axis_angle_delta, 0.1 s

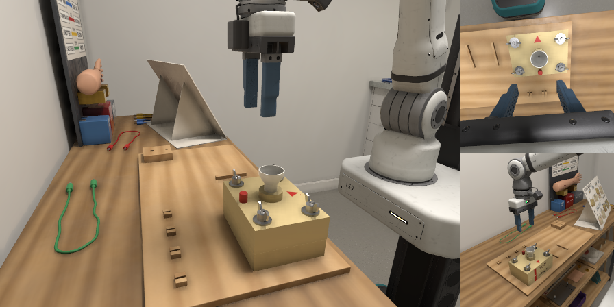R 511 116 242, 0 0 -100, 3 100 0, 60. Camera 692 520 328, -30 -89 -35, -95 32 0

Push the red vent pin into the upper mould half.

position: -1.2 -0.3 2.5; rotation: -0.27 0.96 0.05 0.2
